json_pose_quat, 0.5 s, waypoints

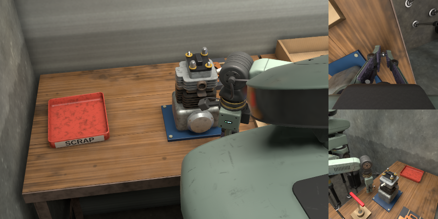R 574 -67 32, 0 0 -100, -84 54 0, 13. Base. Camera -133 288 846, 73 -19 -66, -26 -97 -2
{"arm": {"position": [0.574, -0.067, 0.032], "rotation": [0.001, 0.477, -0.879, -0.001], "gripper": 0.013}, "base": [0.000, 0.000, 0.000]}

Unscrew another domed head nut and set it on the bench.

{"arm": {"position": [0.574, -0.067, 0.022], "rotation": [-0.001, 0.474, -0.881, 0.000], "gripper": 0.008}}
